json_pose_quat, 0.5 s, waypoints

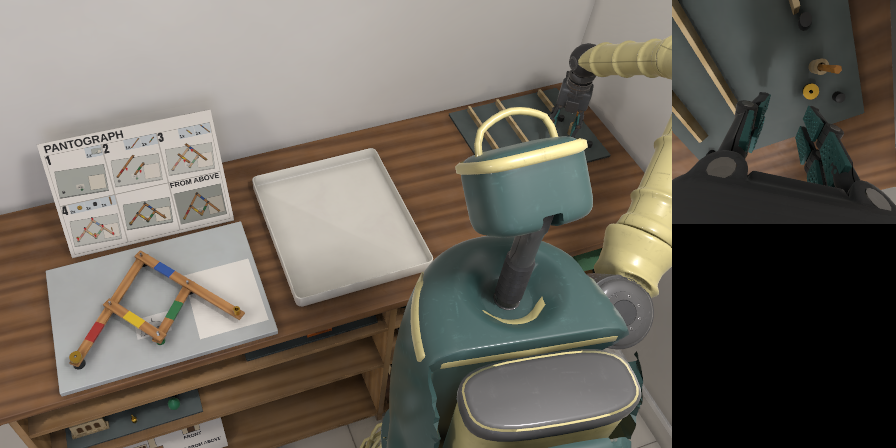R 817 -510 91, 0 0 -100, -50 -87 0, 46. Base. Camera -537 399 1497, 62 -12 -78, -18 -98 1
{"arm": {"position": [0.817, -0.510, 0.091], "rotation": [0.002, -0.966, 0.260, -0.001], "gripper": 0.046}, "base": [0.000, 0.000, 0.000]}

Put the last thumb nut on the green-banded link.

{"arm": {"position": [0.826, -0.555, 0.063], "rotation": [0.002, -0.980, 0.198, -0.001]}, "base": [0.000, 0.000, -0.001]}
